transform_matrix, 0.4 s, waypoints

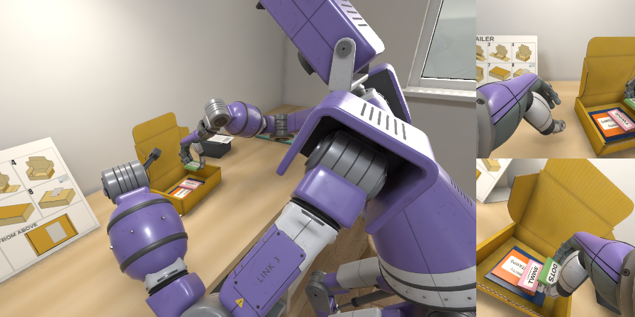R 583 -38 105, 3 0 -100, 100 0 3, 50, tips 14 12 124, 21 77 125, 4 77 125, -12 76 121. L 566 212 141, 16 -56 -81, -99 -9 -13, 32, tips 15 -23 124, 24 -70 125, 6 -70 125, -10 -40 66. Base. Camera 55 566 516, 44 -77 -45, -88 -48 -4
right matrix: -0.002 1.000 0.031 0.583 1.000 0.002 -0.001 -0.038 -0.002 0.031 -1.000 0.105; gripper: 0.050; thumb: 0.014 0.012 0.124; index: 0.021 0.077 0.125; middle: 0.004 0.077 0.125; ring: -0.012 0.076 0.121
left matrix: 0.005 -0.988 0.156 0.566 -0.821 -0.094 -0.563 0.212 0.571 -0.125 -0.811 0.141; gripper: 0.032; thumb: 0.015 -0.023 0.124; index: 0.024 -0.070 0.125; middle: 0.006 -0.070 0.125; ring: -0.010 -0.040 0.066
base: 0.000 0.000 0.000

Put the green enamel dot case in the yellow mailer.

right matrix: -0.003 0.999 0.036 0.599 1.000 0.003 0.001 0.040 0.001 0.036 -0.999 0.083; gripper: 0.036; thumb: 0.014 0.028 0.122; index: 0.020 0.069 0.124; middle: 0.004 0.072 0.124; ring: -0.012 0.075 0.121
left matrix: 0.005 -0.988 0.157 0.566 -0.820 -0.093 -0.565 0.212 0.572 -0.126 -0.810 0.141; middle: 0.006 -0.071 0.125
